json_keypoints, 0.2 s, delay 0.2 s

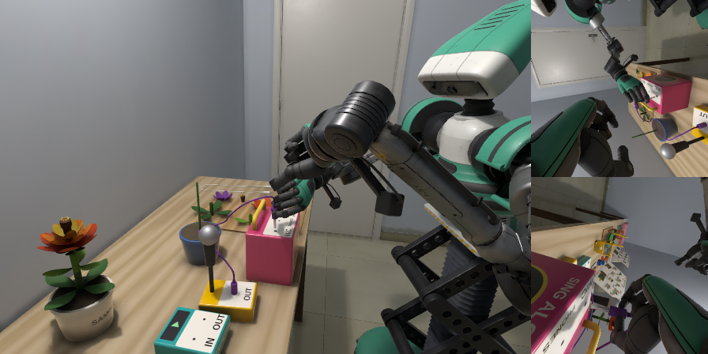R 579 111 195, 91 11 -40, -7 99 9, 2, tips 16 34 106, 18 58 107, 6 45 63, -10 43 56, -22 42 50. L 559 296 346, 68 -41 -61, 51 86 0, 18, tips 17 -23 107, 17 -70 108, 6 -44 74, -10 -40 66, -22 -39 59. Base. Camera 583 790 527, 1 -94 -33, -100 -1 1
{"right": {"points": [469.5, 97.8, 243.4, 579.4, 99.5, 194.0, 577.7, 121.7, 196.1], "thumb": [16.2, 34.2, 105.7], "index": [18.3, 58.3, 107.5], "middle": [6.5, 44.9, 62.5], "ring": [-10.1, 42.6, 55.7], "little": [-21.9, 42.0, 50.4]}, "left": {"points": [477.4, 344.7, 418.8, 569.2, 312.7, 345.9, 549.6, 279.6, 346.0], "thumb": [17.2, -23.5, 106.7], "index": [16.9, -70.0, 107.7], "middle": [6.4, -43.9, 73.8], "ring": [-9.9, -40.2, 66.1], "little": [-21.6, -38.9, 59.1]}, "base": [0.0, 0.0, 0.000]}

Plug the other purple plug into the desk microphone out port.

{"right": {"points": [467.9, 97.5, 236.2, 577.8, 100.4, 186.9, 576.3, 120.3, 188.8], "thumb": [16.4, 40.1, 102.7], "index": [20.4, 50.3, 103.2], "middle": [6.5, 44.7, 62.8], "ring": [-10.2, 42.8, 55.5], "little": [-21.3, 41.6, 50.7]}, "left": {"points": [477.4, 344.7, 418.8, 569.2, 312.7, 345.9, 549.6, 279.6, 345.9], "thumb": [17.1, -23.5, 106.7], "index": [16.8, -70.0, 107.7], "middle": [6.4, -43.7, 73.3], "ring": [-9.9, -40.4, 65.5], "little": [-21.6, -39.5, 59.2]}}
